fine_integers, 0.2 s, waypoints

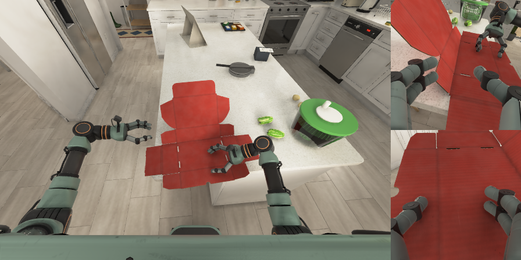R 432 -82 22, -1 84 -54, 99 6 9, 80, tips 0 -49 146, 12 48 147, -12 48 147. L 524 216 127, 23 -94 -27, -96 -26 10, 50, tips 0 34 146, 12 -33 147, -12 -33 146. Base. Head 0 52. Camera 127 1 647, 62 0 -79, 0 -100 0
43243,-8166,2175,-15404,-17203,-9283,7970,0,-4886,14568,1151,4752,14674,-1152,4834,14698,52368,21571,12728,16503,-11608,11472,4976,0,3396,14566,1152,-3292,14650,-1152,-3287,14620,0,0,0,-14,9059

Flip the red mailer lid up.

43301,-8092,4293,-15421,-17198,-9274,7991,0,-4876,14552,1151,4769,14640,-1151,4853,14712,48550,21590,13845,16302,-15075,13345,4976,0,3356,14552,1151,-3287,14648,-1152,-3274,14619,4,-3,-4,-14,9059
